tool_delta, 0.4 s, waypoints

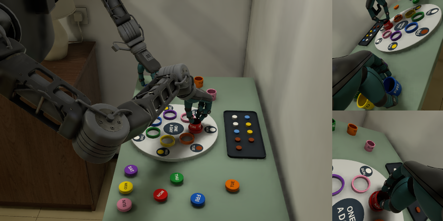R 90 733 1009, -1 100 0, 80 1 60, 18, tips 15 28 125, 24 62 126, 6 61 126, -10 40 63. L -76 765 1268, 0 100 0, -78 0 63, 46, tips 15 -15 125, 24 -76 126, 6 -76 125, -10 -40 66. Base. Camera 799, -1 57 82, 100 1 0

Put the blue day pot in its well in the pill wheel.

R485512487500500500516t500494499i499509499m500510500r500500503 L500500500500500500485t500493500i500511500m500508500r500499500 B500500500
